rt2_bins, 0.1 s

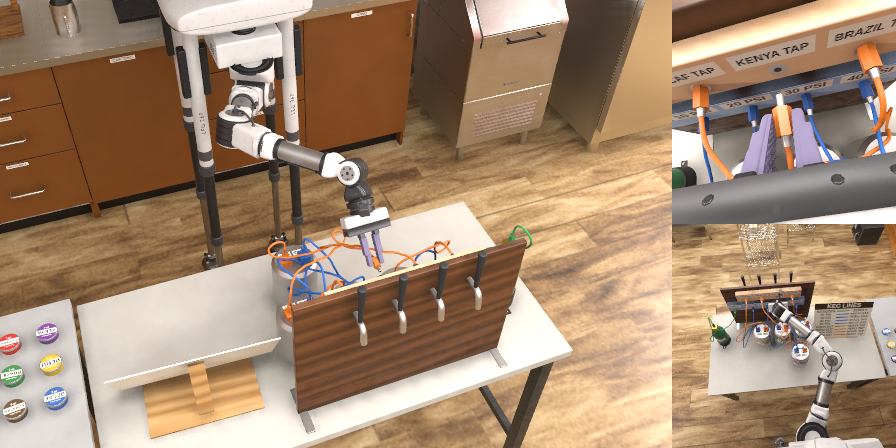R 991 86 1125, 68 1 -74, 0 -100 -2, 17. Base. Camera 2066 -445 2450, -66 26 -71, 36 93 1

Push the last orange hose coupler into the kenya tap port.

0 135 128 125 128 127 127 254 128 128 128
